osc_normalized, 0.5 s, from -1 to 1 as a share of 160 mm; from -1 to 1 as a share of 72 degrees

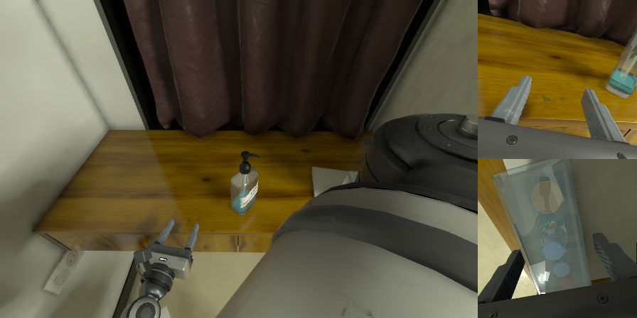R 29 -613 856, 0 0 -100, 53 -85 0, 85. L 383 -150 812, 52 -84 -17, -85 -53 0, 62. Base. Head -48 45. Camera 94 -60 1338, 47 -52 -71, -74 -67 0

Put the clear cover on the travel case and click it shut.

[-0.003, 0.003, 0.213, 0.000, 0.000, 0.000, -0.54, 0.000, 0.000, 0.000, 0.000, 0.000, 0.000, -0.13, 0.000, 0.000, 0.000, 0.000, 0.000]
